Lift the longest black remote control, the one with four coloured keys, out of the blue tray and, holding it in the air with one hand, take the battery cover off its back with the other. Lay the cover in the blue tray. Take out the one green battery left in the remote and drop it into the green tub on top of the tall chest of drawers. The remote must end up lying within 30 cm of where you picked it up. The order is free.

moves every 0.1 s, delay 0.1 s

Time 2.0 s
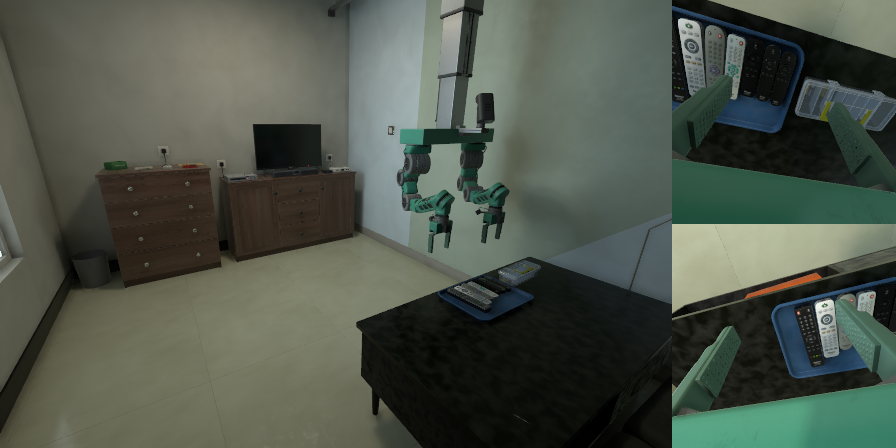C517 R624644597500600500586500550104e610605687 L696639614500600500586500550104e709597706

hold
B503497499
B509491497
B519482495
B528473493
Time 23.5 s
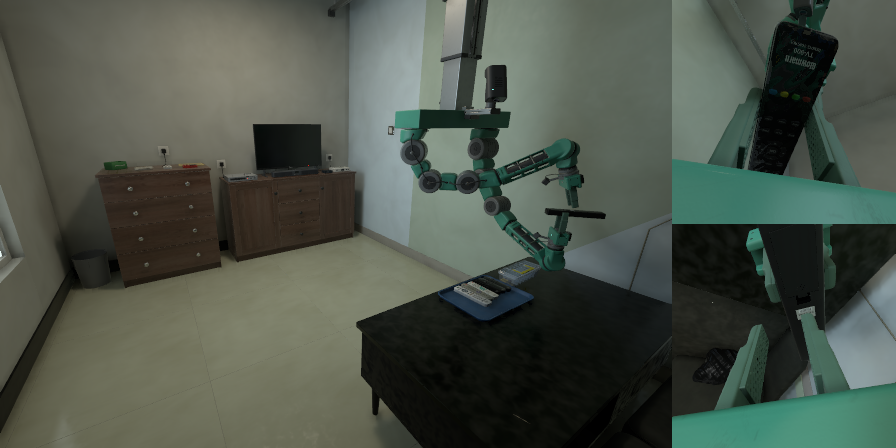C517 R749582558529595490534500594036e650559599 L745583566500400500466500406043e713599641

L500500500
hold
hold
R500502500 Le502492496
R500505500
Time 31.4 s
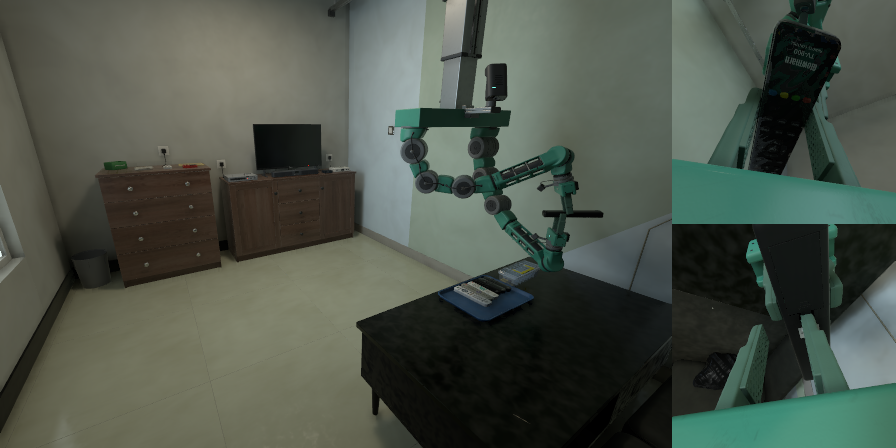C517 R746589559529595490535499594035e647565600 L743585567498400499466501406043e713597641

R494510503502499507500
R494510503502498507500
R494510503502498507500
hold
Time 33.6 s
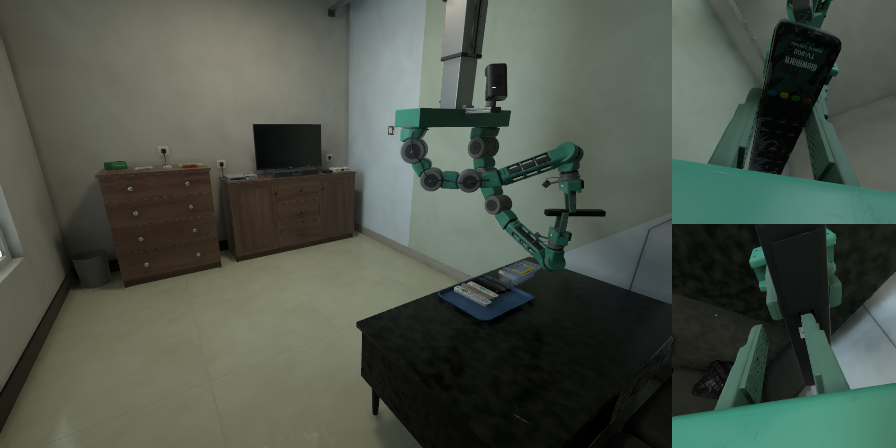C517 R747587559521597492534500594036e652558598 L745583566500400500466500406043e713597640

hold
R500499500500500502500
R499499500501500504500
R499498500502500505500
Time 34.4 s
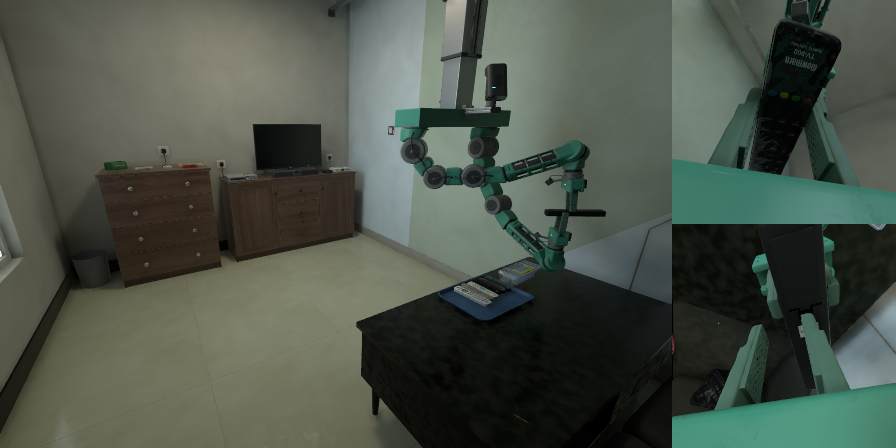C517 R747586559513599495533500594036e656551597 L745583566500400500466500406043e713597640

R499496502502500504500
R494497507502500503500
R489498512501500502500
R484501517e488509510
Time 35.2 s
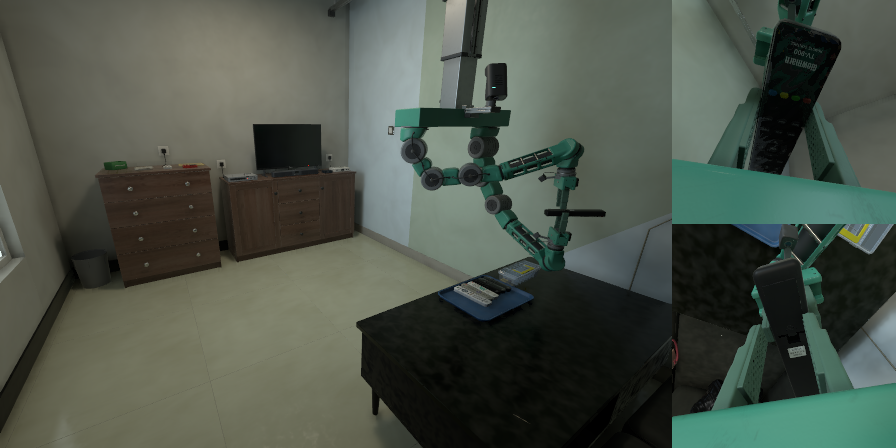C517 R741585567507600498534500594039e652551600 L745584566500400500467500406043e713597640

hold
hold
hold
R498502500
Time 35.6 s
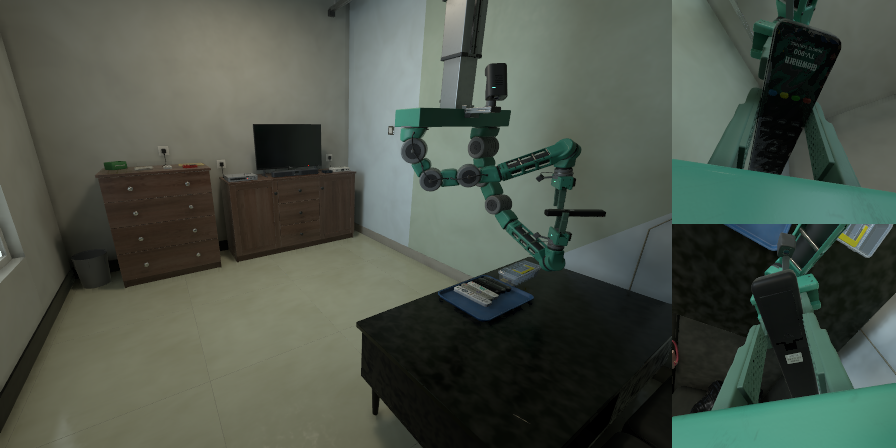C517 R740585568507600498533500594039e651552601 L745584566500400500466500406043e713597640

R497504501
R497507502500500501500
R497509502
R498509501
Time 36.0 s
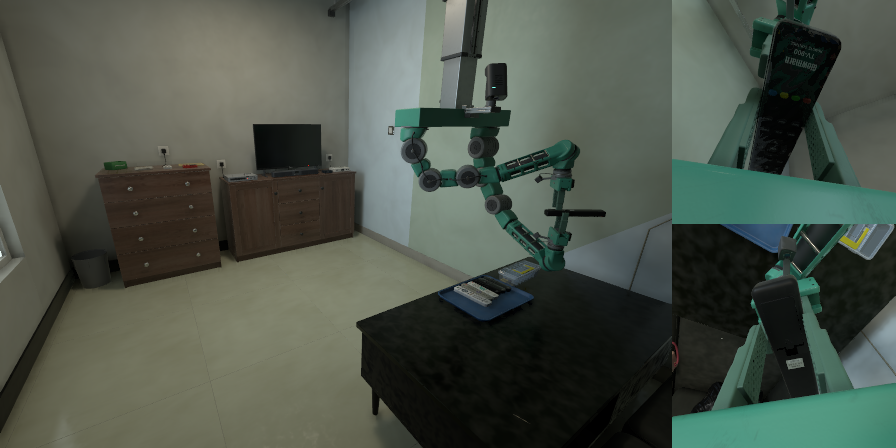C517 R739587569506600498533500594039e651553601 L745584566500400500466500406043e713597640

R500506500
hold
hold
R500501500
R500501500500500500490
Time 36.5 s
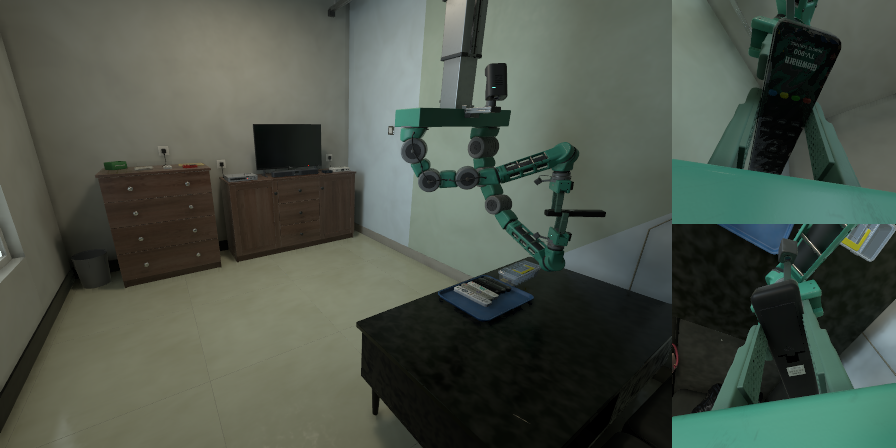C517 R738589569506600498534500594039e650555602 L745584566500400500467500406043e713597640

R500501500500500500490
R500501500500500500490
hold
hold
R500502500500500500490
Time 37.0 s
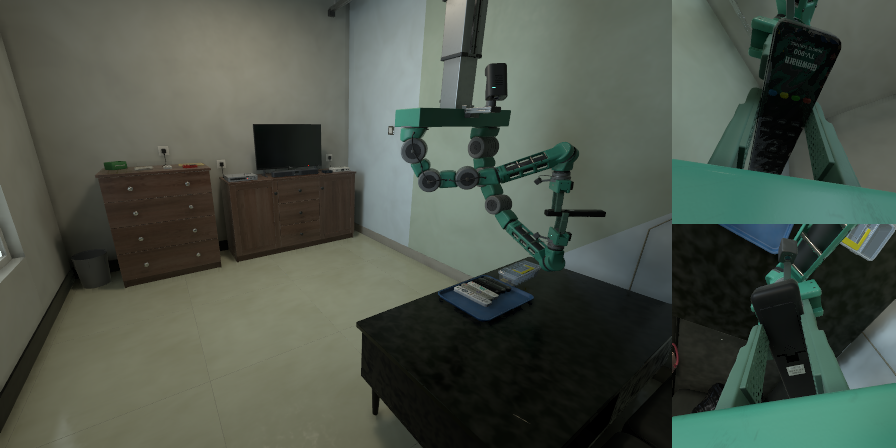C517 R738589569506600498534500594031e650555602 L745584566500400500466500406043e713597640

hold
hold
R500502500500500500494
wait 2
R500500500
R500499500
R499495500
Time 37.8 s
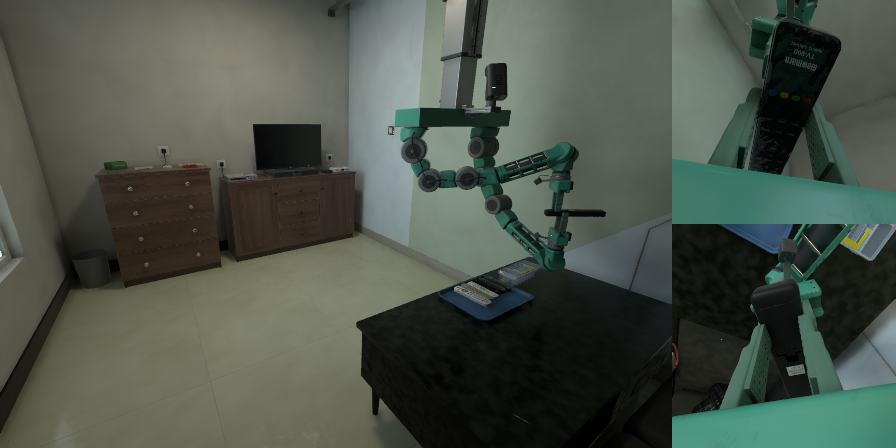C517 R738589569506600498534500594030e650555602 L745584566500400500466500406043e713597640

R498491500
R493487497500501500500
R486488493500502501500
R475491487500503501500
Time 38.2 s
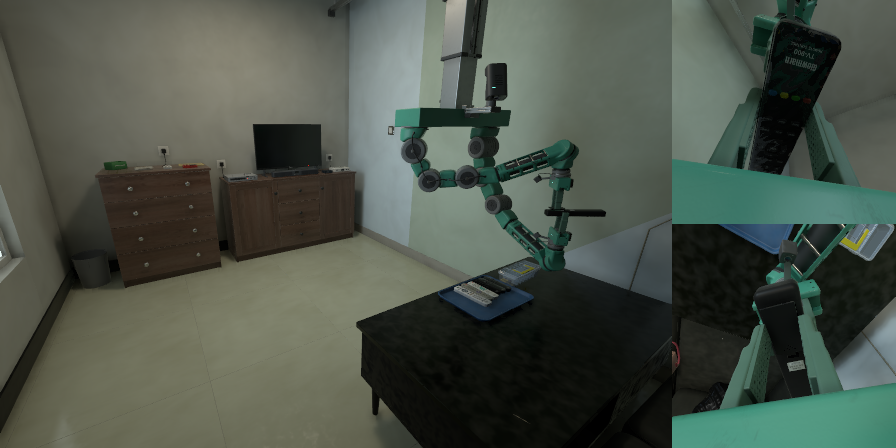C517 R737586568506600497534500594030e649554602 L745583566500400500466500406043e713597640

R465496482501504501500
R456501477501506502500
R452505475501507502500e467501498
R452511478501507502500e466503501 Le500502501
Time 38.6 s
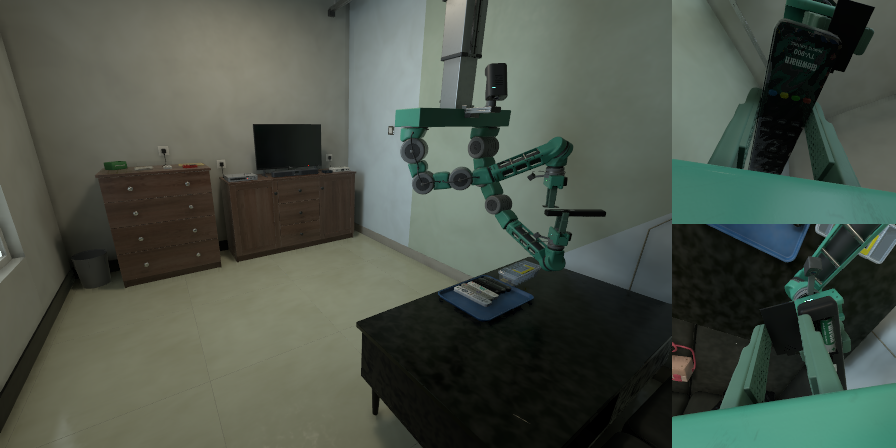C517 R724584562505600498540500592030e641556600 L745584566500400500466500406043e713597640

R456517483501506502500
R462528492501506502500
R469535500500506502500
R476545509500506502500
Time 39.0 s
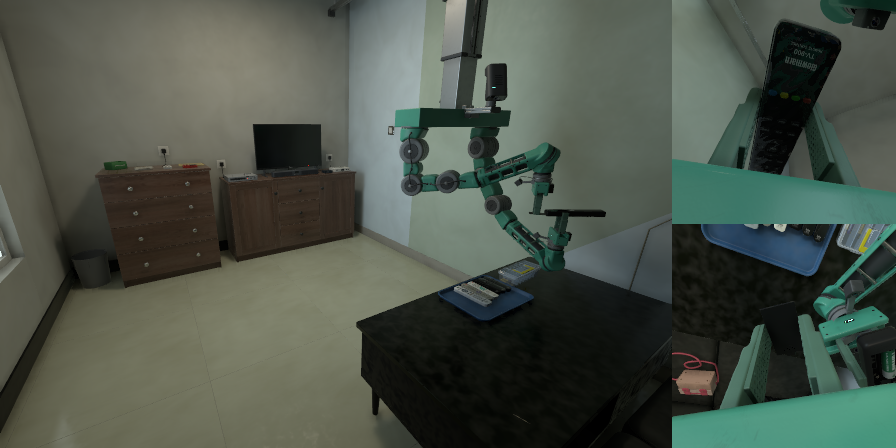C517 R706590555504600499548499588030e628560602 L745584566500400500466500406043e713597640

R480550514501505502500
R482553517501505501500
R482552517500505501500e476527516
R483553516500505501500
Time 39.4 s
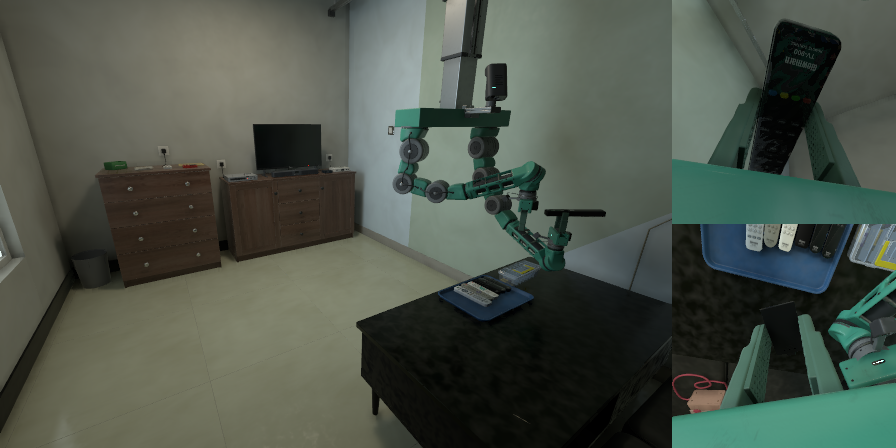C517 R697610560501600499555500584030e619574607 L745584566500400500466500406043e713597640

R486553513501504501500
R490554508501503501500
R494555503500502500500
R498556498
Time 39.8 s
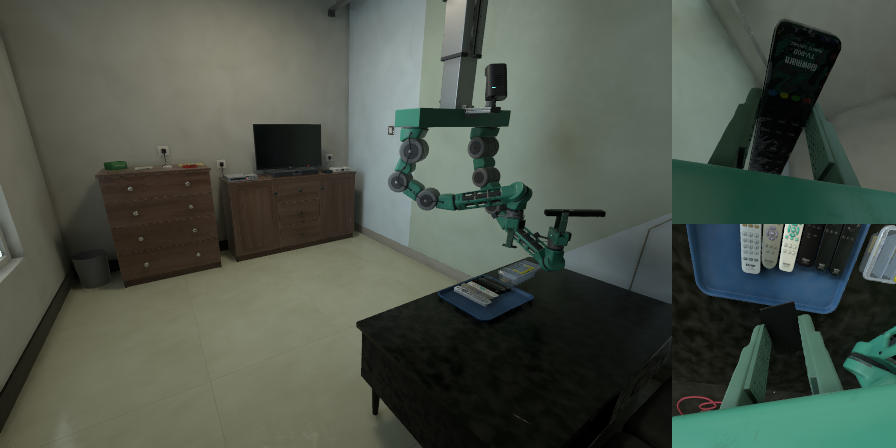C517 R691632565499600500559500580030e611583612 L745584566500400500466500406043e713597640

R502556495
R504556492
R505556491
R504557491
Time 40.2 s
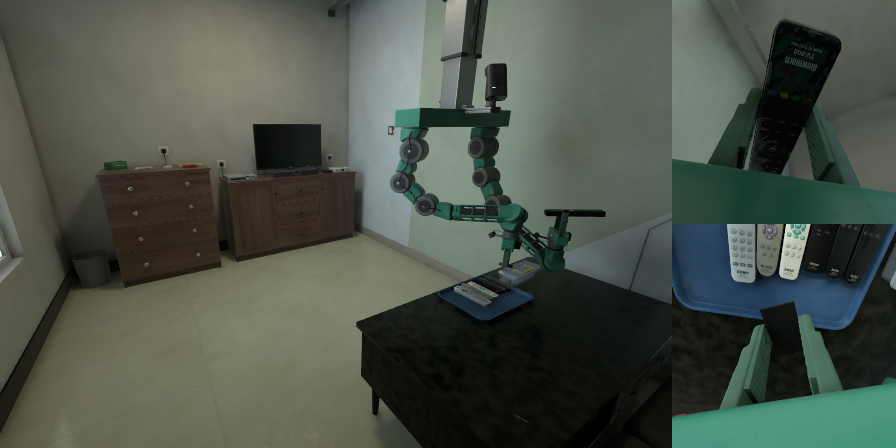C517 R691655564499600500560501580030e610590613 L745584566500400500466500406043e713597640

R504556492
R503552493
R503549494
R502542495
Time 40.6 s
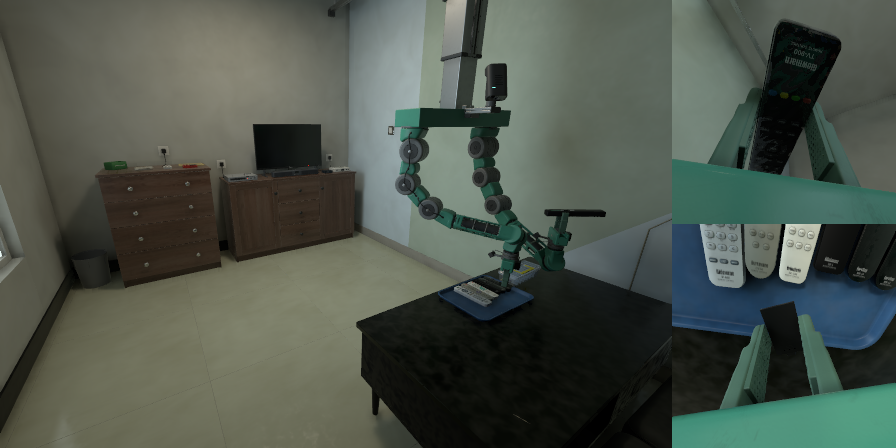C517 R692679561499600500560500580030e614594609 L745584566500400500466500406043e713597640

R501536496
R501528498
R500522499
R500514500500500500500
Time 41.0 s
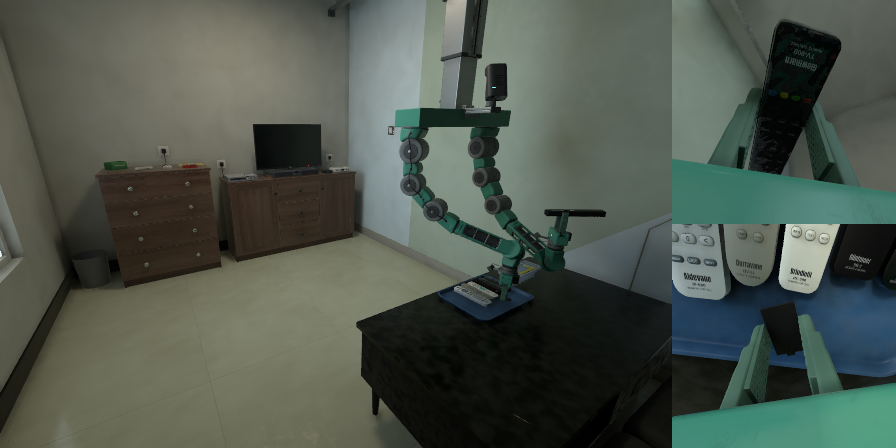C517 R693694559500600500560500580030e619594606 L745584566500400500466500406043e713597640

R500510500
R501506500
hold
R500501500
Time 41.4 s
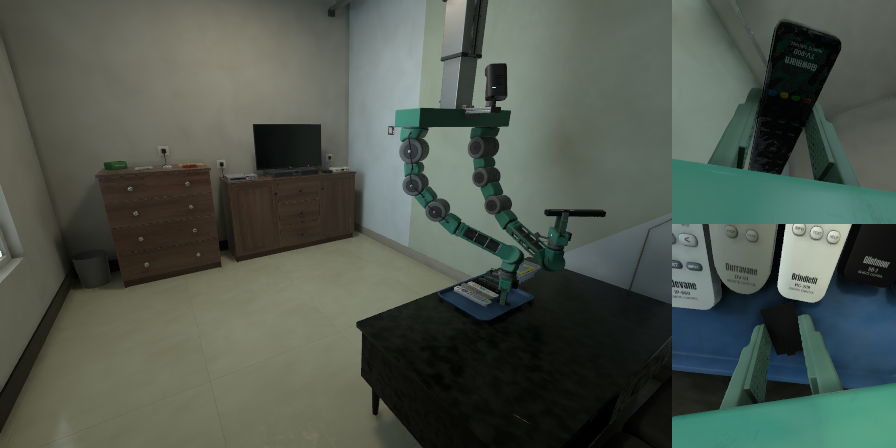C517 R693699559499600500560500580030e621594605 L745584566500400500466500406043e713597640

hold
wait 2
R500500499500500500510
R500500500500500500509
hold
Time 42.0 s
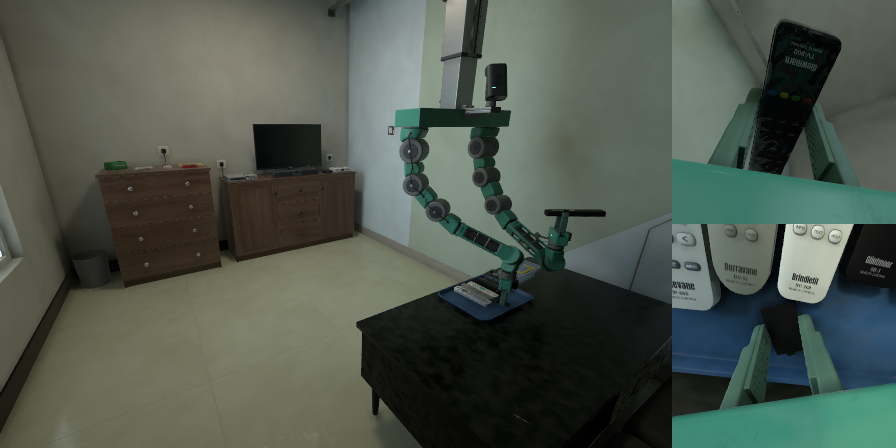C517 R693699559500600500560500580030e621594605 L745584566500400500466500406043e713597640

hold
hold
hold
R501499499
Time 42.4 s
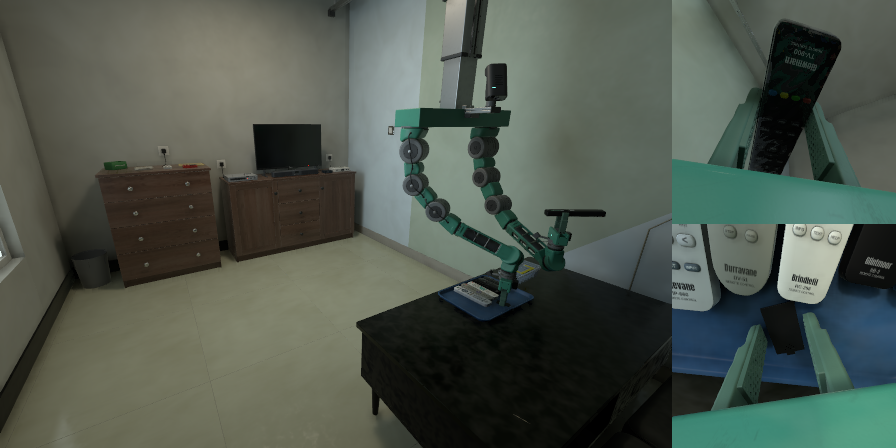C517 R693699559500600500560500580039e621594605 L745584566500400500466500406043e713597640

R500495500
R500489500
R500481500
R500472500
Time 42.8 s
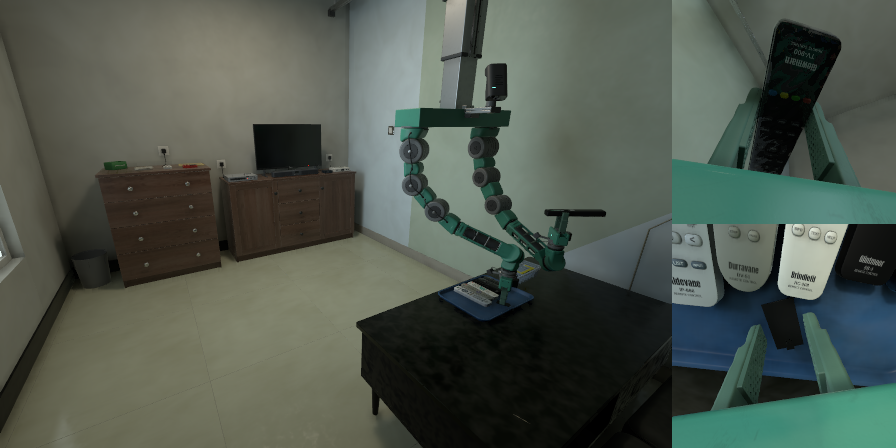C517 R693696559500600500560500580039e620594606 L745584566500400500466500406043e713597640

R499462502
R498456504
R498450506e487494509
R497448506e489492508
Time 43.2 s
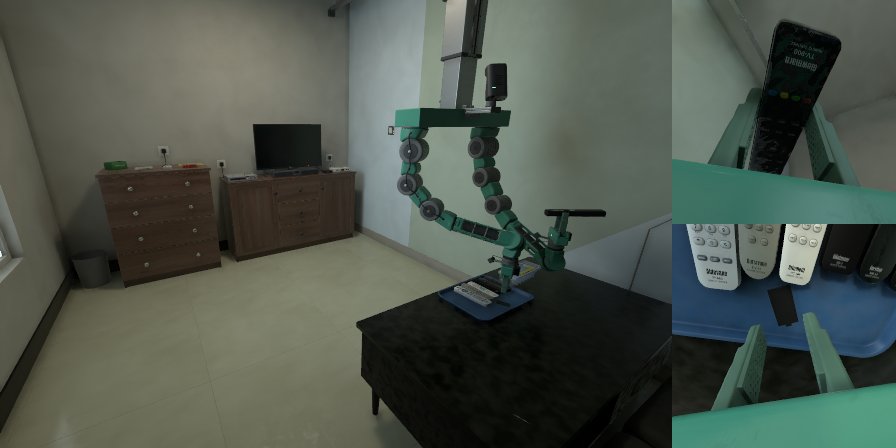C517 R692680560500600500560500580039e615594609 L745584566500400500466500406043e713597640

R497446506e490491507 Le500501501
R497446507e491492506
R497445508e493491505
R497445508e495489504
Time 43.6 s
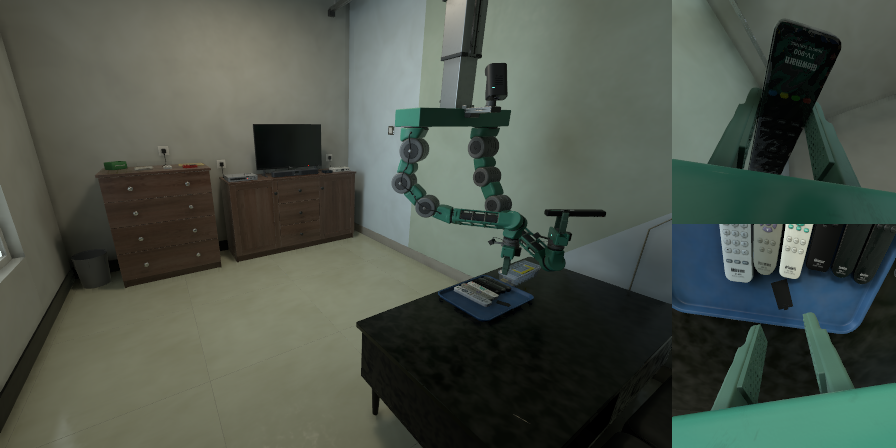C517 R691658563500600499560500580039e610591612 L745584566500400500466500406043e713597640

R498446506500500500500e498487502 Le500499499
R500446504500499500495
R503446501500498500500
R507446497500496500500
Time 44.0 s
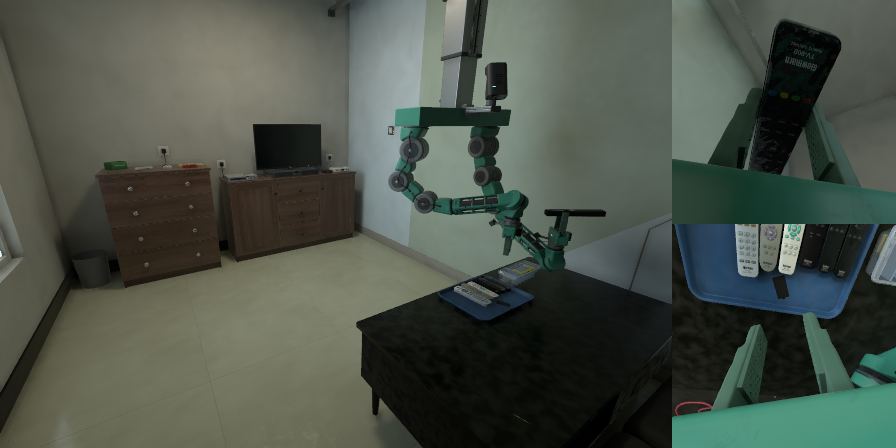C517 R690635566501600499560500580039e609586614 L745583566500400500467500406043e713597640

R511447491500494499500
R514448487500492499500
R516449485499492498500e520472487 Le500501500
R517448485499491498500
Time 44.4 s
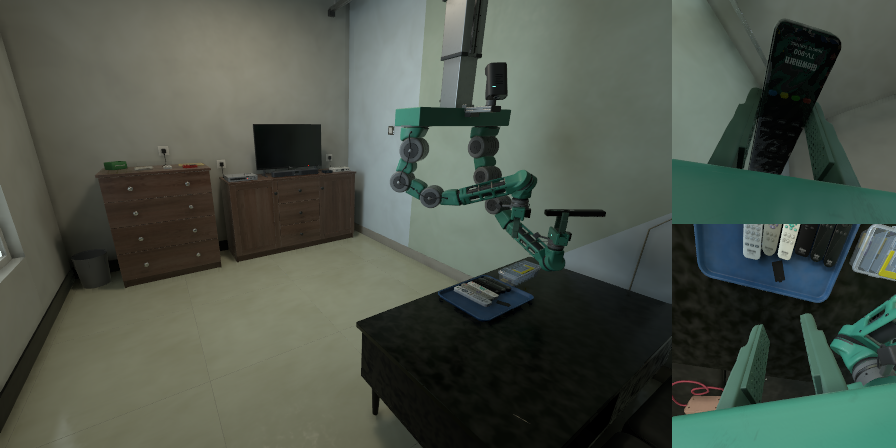C517 R695614562502600499552500585034e615579610 L745584566500400500466500406043e713597640

R516449485499491498500
R516449485499492498500
R518453488499492499500
R521458492499493499500
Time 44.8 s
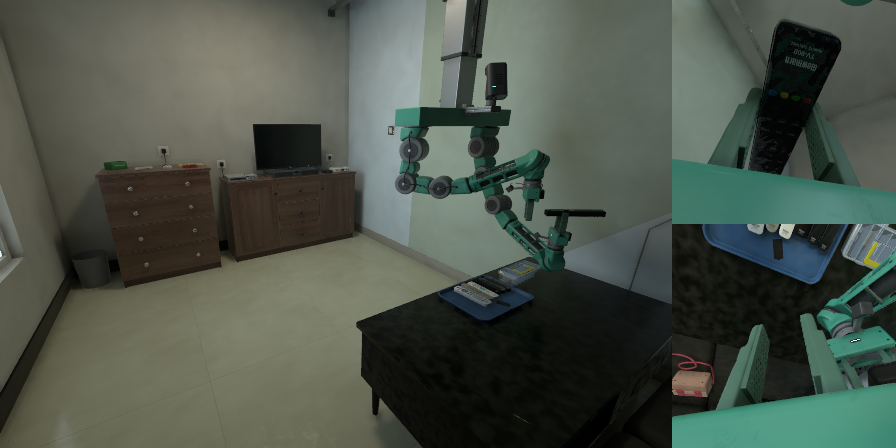C517 R702593556506600498541500591034e623566604 L745584566500400500466500406043e713597640

R527467499499494499500
R532478506499496499500
R539489515500498499500
R543497520e528490500
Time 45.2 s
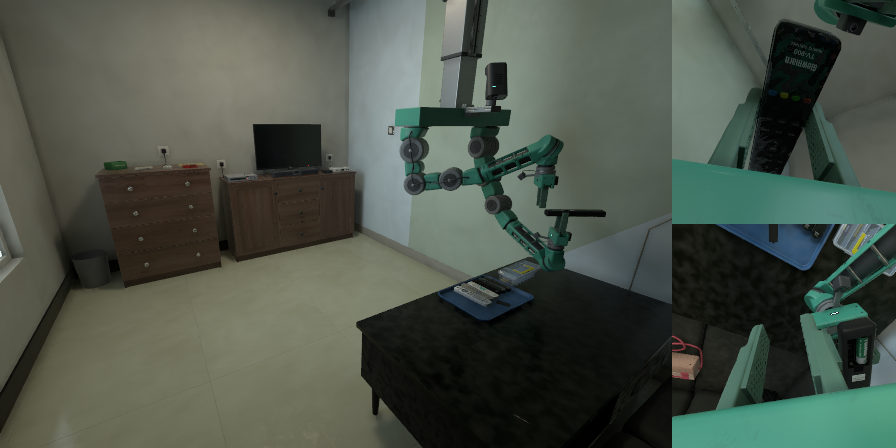C517 R713581556506600497534500594034e632556600 L745584566500400500466500406043e713597640

R545501522
R543502522
R537503519
R530504516
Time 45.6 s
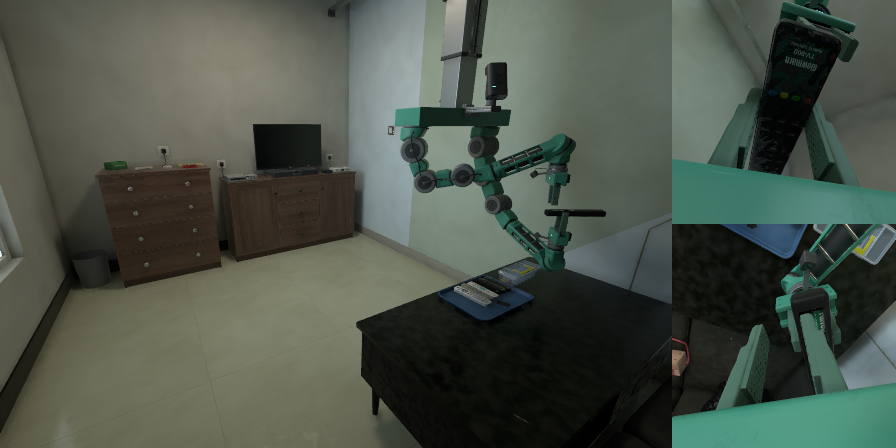C517 R731581565506600498534500594034e644552600 L745584566500400500466500406043e713597640

R520504510
R511504505
R505503502
hold
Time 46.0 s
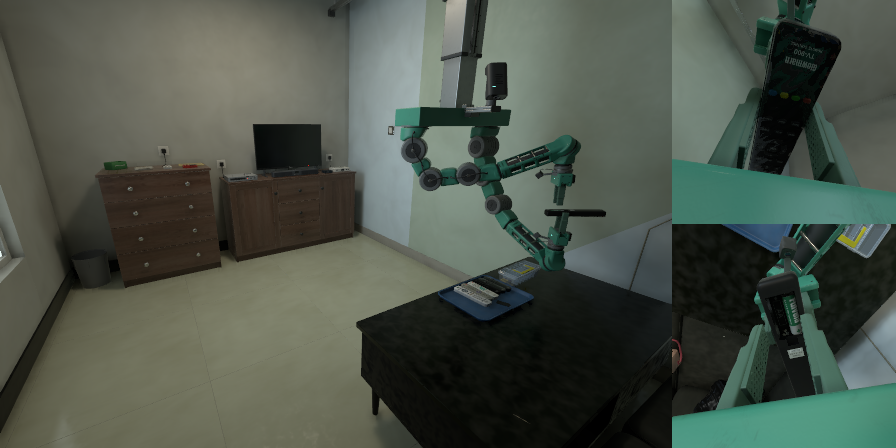C517 R738582568507600498534500594034e651550601 L745584566500400500466500406043e713597640

hold
hold
hold
R501501501504499498500
R502503504509499497500
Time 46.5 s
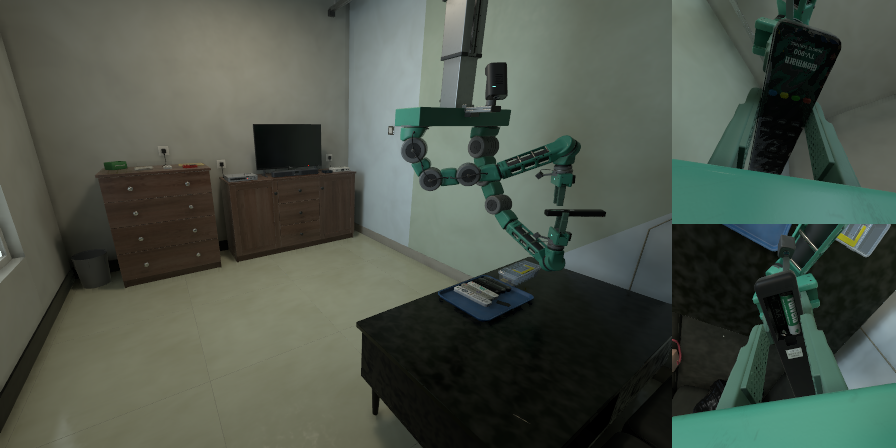C517 R739582568507600498534499594034e651551601 L745584566500400500466500406043e713597640

R503505506514499495500
R504506508517498494500
R503507507516498494500
R503509506513499496500
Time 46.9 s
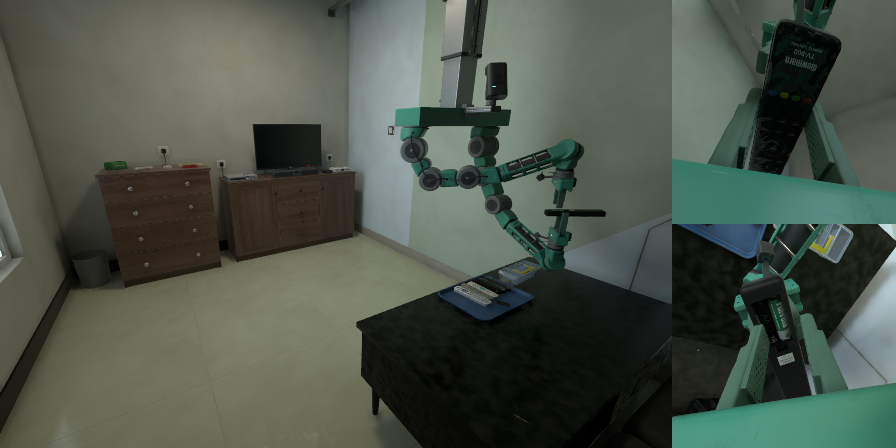C517 R740585571514597518531478593034e650553598 L745584566500400500466500406043e713597640

R503511504507499498500
R503512503
R502510504
R502508506
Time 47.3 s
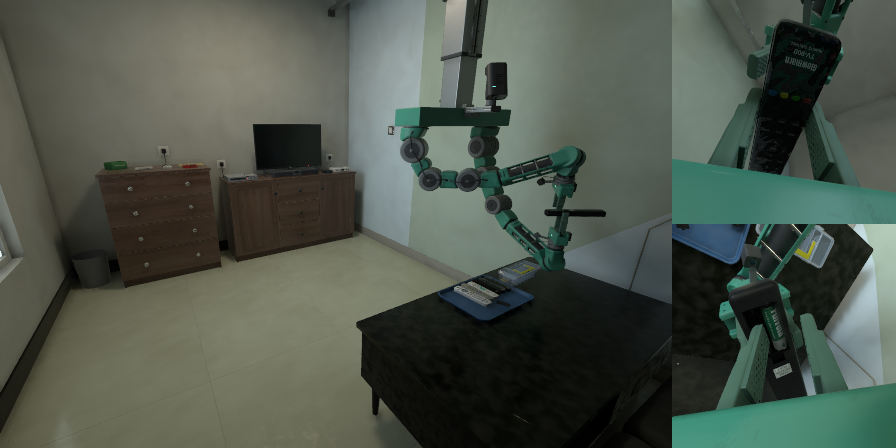C517 R741589573517595527529469591034e649556595 L745584566500400500466500406043e713597640

R503503508
R504501511
R504499511501500500500
R503497510
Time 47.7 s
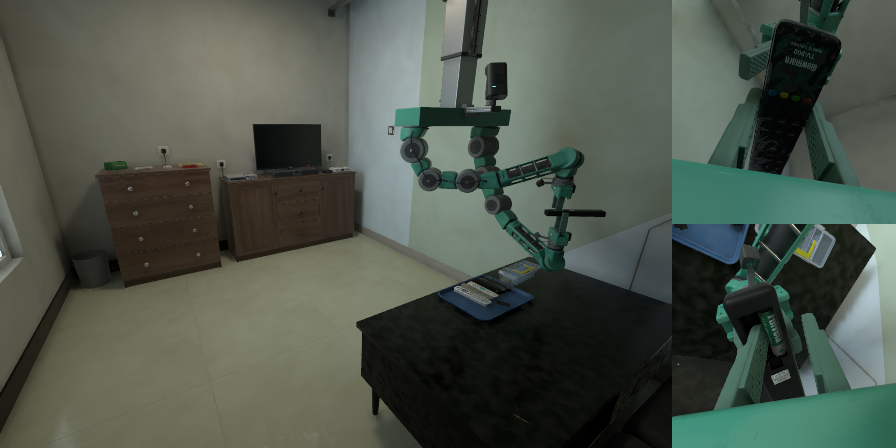C517 R742590574517595525530471591037e649557597 L746584567501400500466499406043e713597640

R501495508
R501494507
R500494504502499499506
R500495502
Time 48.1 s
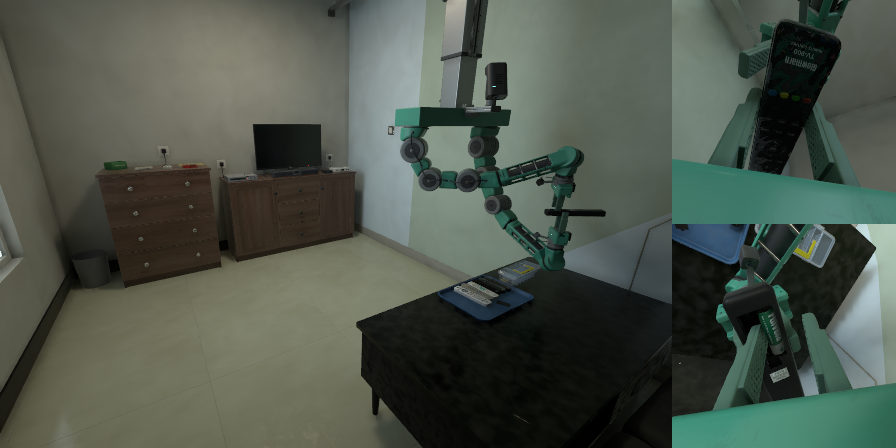C517 R742589575517595525530471591037e650557597 L746583567501400501466499406044e713597641

R499497498
R498501495
R498506495501500500510
R500508499
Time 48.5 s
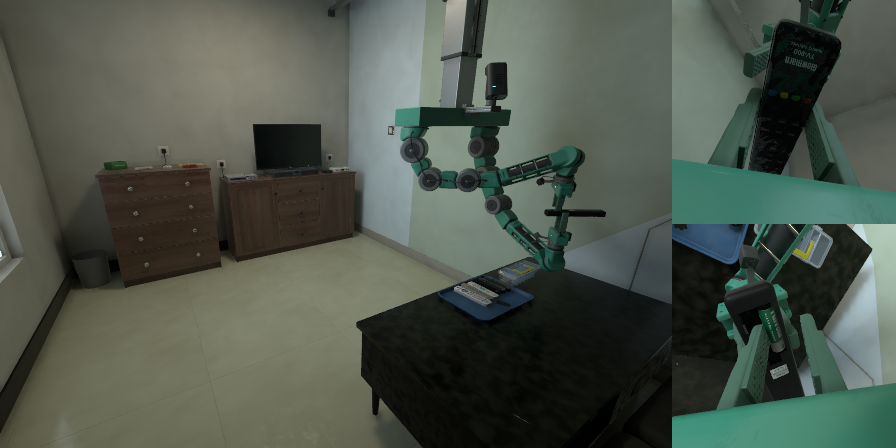C517 R741589573517595527529469590034e649557596 L745584566500400500466500406044e713597640

R503505505
R504501510
R503500509
R502499506500500500490
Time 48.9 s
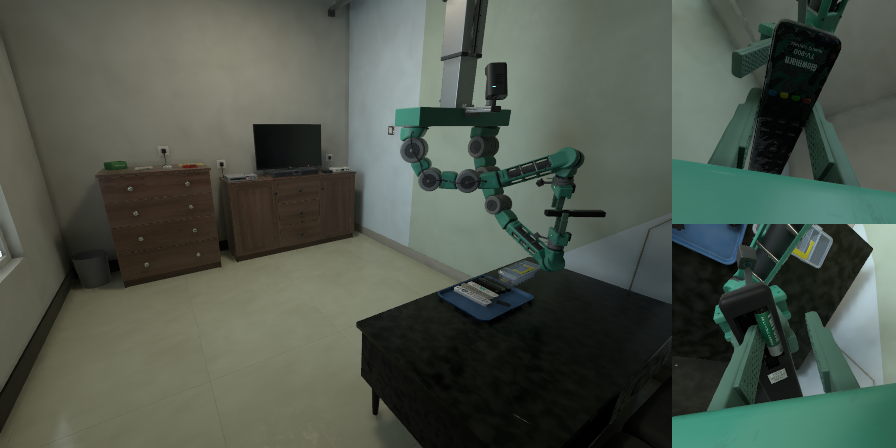C517 R742590575517595526530470590045e649557596 L745584567500400500466500406043e713597640

R501498505
R500497504
R500496504
R500495504
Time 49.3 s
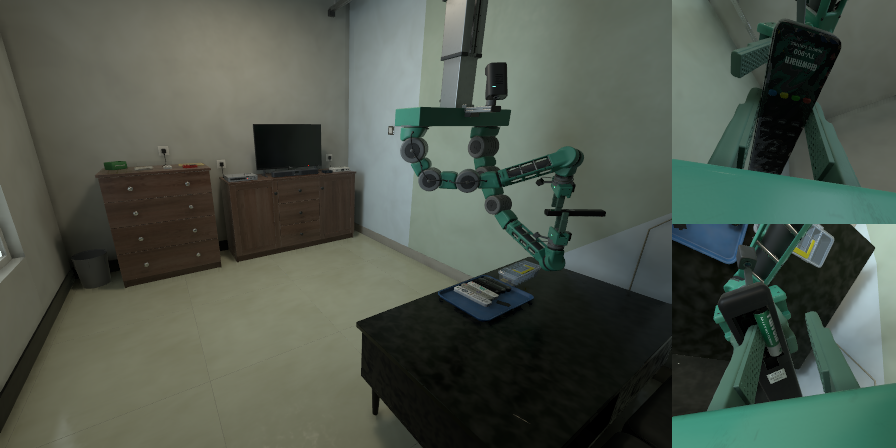C517 R742589575517595525530471591041e650557597 L745583567500400500466499406044e713597640

R500494503
R499496499
R498497496
R498498495
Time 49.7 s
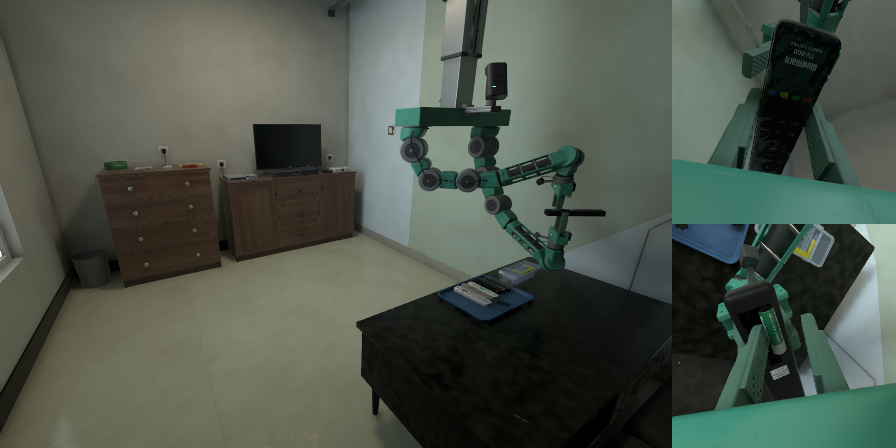C517 R742588574517595525530470591035e649557596 L745583567500400500466500406044e713597640

hold
R499500498
hold
hold
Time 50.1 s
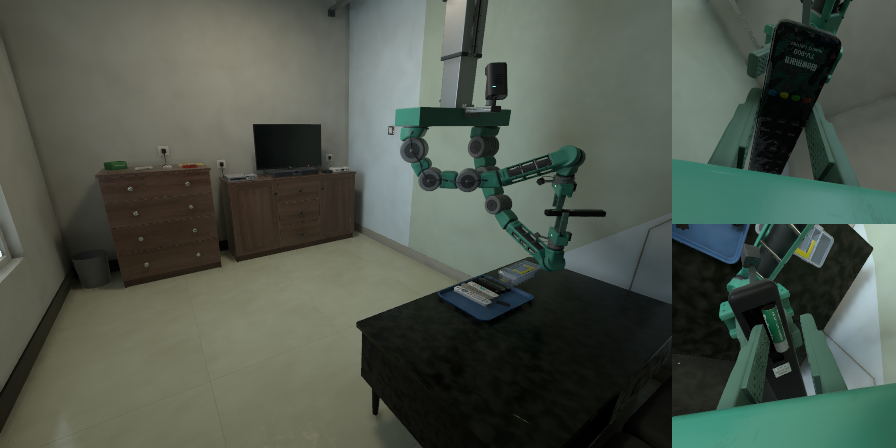C517 R741588572517595526530469590034e649556595 L745584566500400500466500406044e713597640

hold
R500500499502500500486
R500501499504499499500
R499502497506499498500
R499503497507500497500
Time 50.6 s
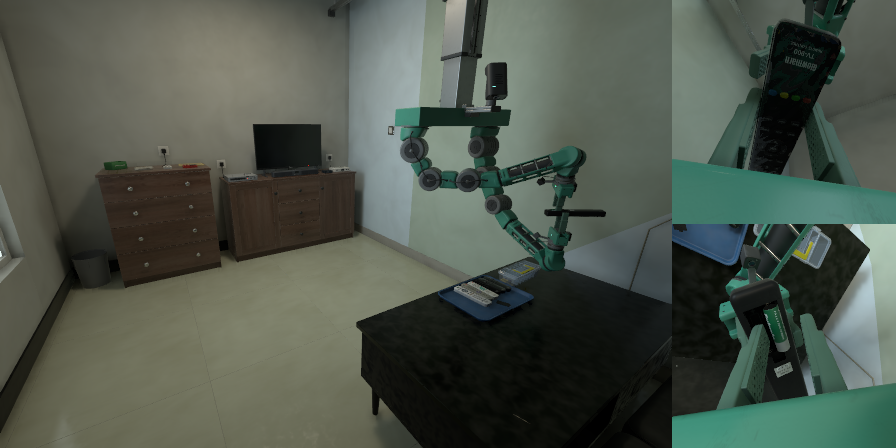C517 R741588572518594529529467590034e649556595 L745584566500400500466500406044e713597640

R499505498505500498500
R500506499503500499500
R501506500
R501505499
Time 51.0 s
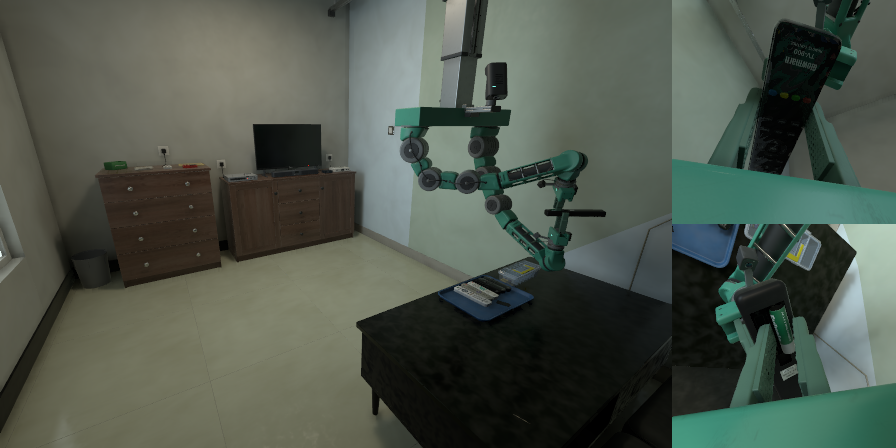C517 R741590571520591536528460587019e648558593 L745584566500400500466500406043e713597640

R500503499
hold
R500502499500500500490
R500502500500500500490
R500502499499500500490
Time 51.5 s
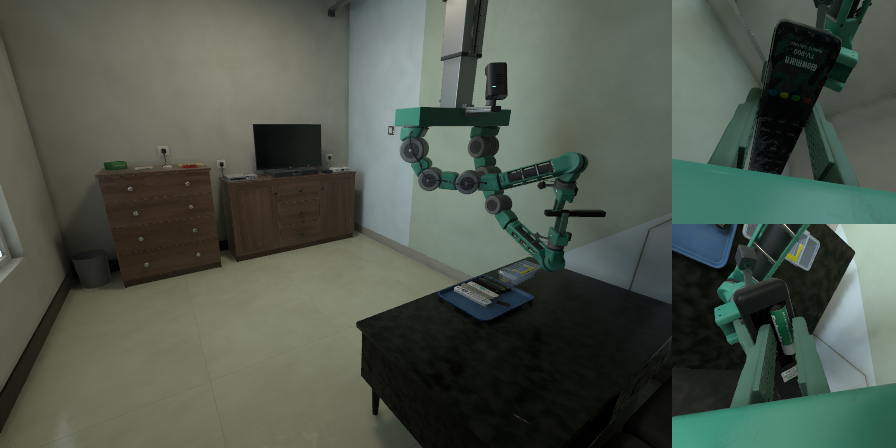C517 R741590571521591537528459587019e648558592 L745584566500400499467500406043e713597640

hold
hold
R499502498500500501491
hold
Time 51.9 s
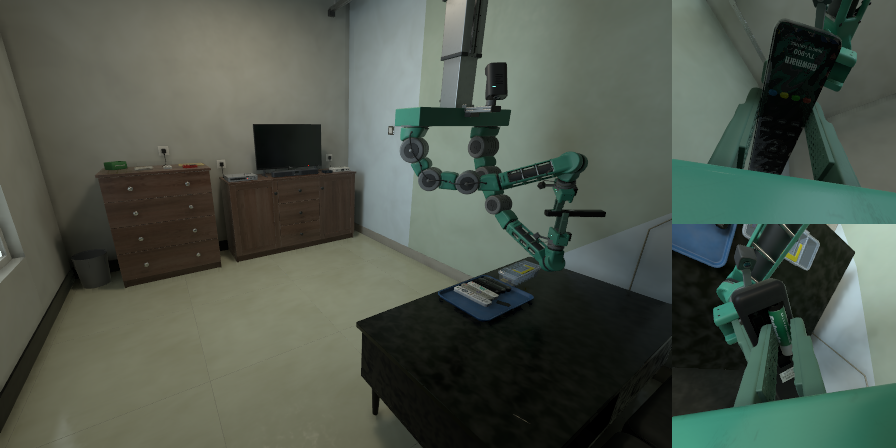C517 R741590572521591536527459587015e648558593 L745584566500400499467501406043e713597640

hold
R500502500499500500500
hold
R500501500
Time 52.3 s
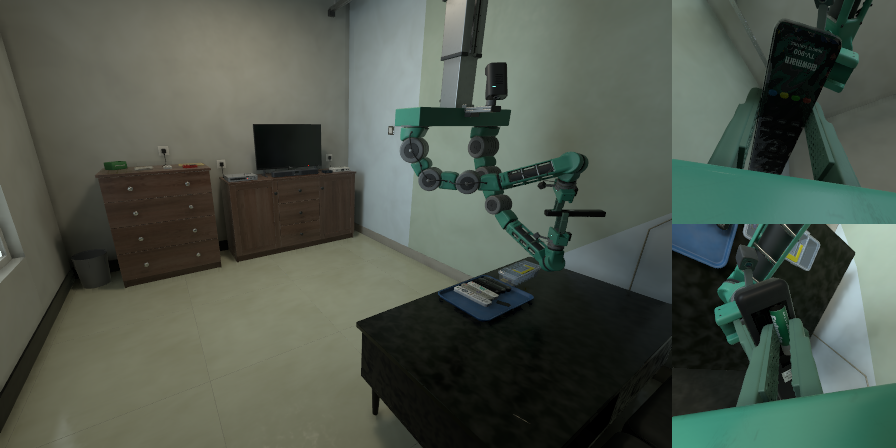C517 R741590571520591536527459587013e648558592 L745584566500400500467500406044e713597640

R500500500
R500499500
R499498500
R499497500
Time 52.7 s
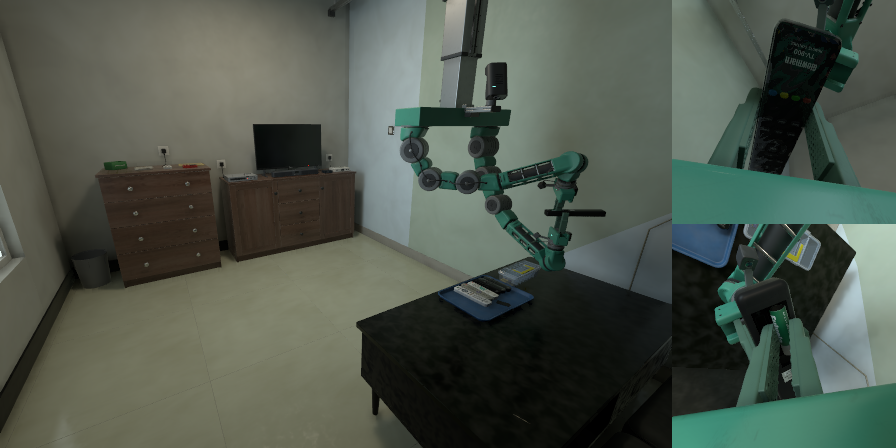C517 R741590571520591536528459587013e648558592 L745583566500400500467500406043e713597640

hold
R500497500
hold
hold
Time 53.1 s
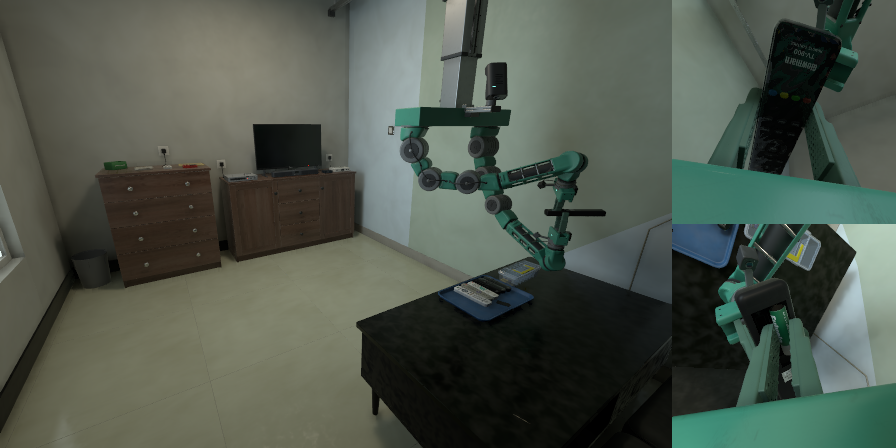C517 R741590571520591536528460587013e648558592 L745583566500400500466500406044e713597640

hold
R500497500
R499496500
R499493499
R498490499
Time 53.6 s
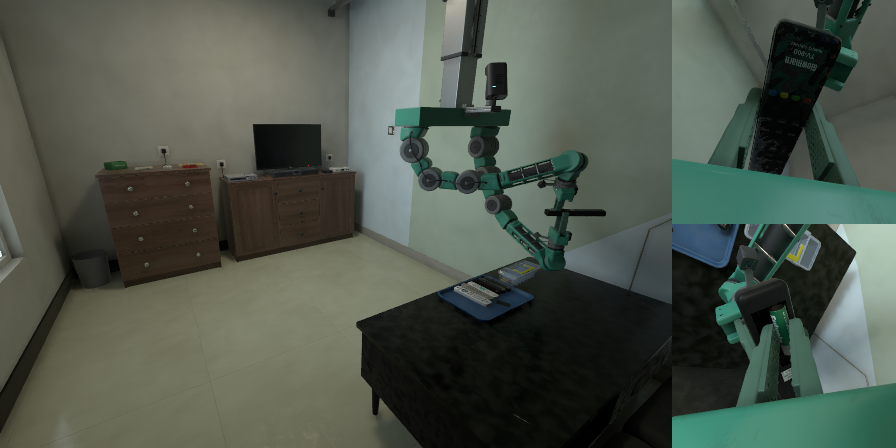C517 R741589571520591536528460587013e648558592 L745583566500400500466500406044e713597640

R498486499e499490499 Le500501500
R498483499
R498484499
R498490498
